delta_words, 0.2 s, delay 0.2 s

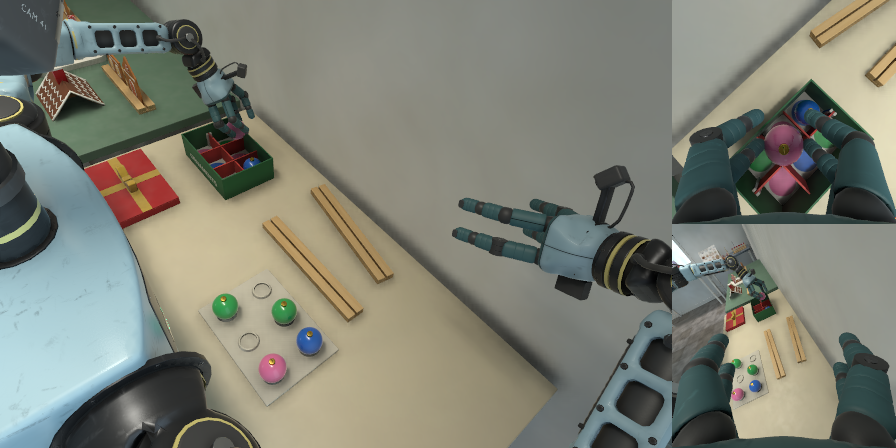R 244 388 362, -45 46 77, 89 30 34, 112, tips 19 -66 131, 19 66 131, -19 66 131, -19 -66 131. L -181 620 850, 48 88 -5, -11 0 -99, 41, tips 19 29 131, 19 -28 131, -19 -29 131, -19 29 131. Base. Camera 743, 6 75 66, 100 -7 0

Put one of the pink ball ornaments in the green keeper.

R right 0 L down 4 away 3 tipaway 0 open 1i500500500m500507499r500493498 B500500500
